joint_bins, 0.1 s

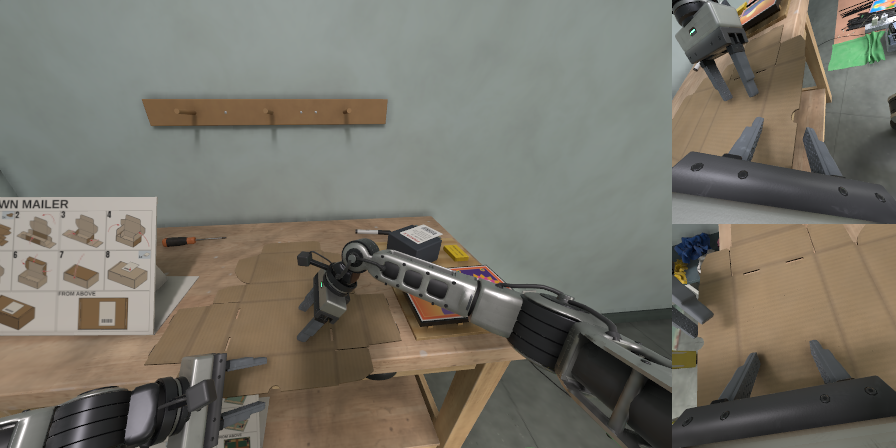R joints 64 20 -72 78 -93 65 -42, 494 34 898, -1 58 -81, 100 1 0, 70. L joints 53 69 -90 131 -150 23 -18, 369 111 896, 47 -66 -59, -79 -1 -62, 56. Torso joints 430. Base. Camera 130 -7 1332, 88 -7 -47, -8 -100 0

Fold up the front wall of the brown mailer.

128 128 128 128 128 128 128 162 126 120 129 121 125 130 130 129 128 128 128 128
